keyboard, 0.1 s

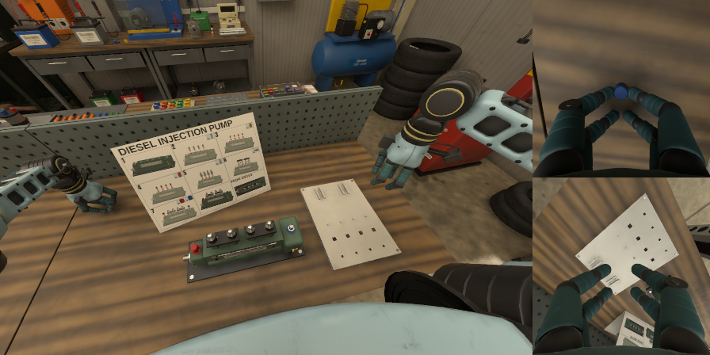R 309 369 292, 0 100 0, -42 0 -91, 26, tips 19 -21 131, 19 21 131, -19 21 131, -19 -21 131. L -587 580 326, -2 100 6, 94 0 34, 14, tips 19 15 130, 19 -16 131, -19 -10 129, -19 10 129. Base. Head -13 52. Camera 596, 0 78 62, 100 0 0

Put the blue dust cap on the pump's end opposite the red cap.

R> x1 L> s1 x14
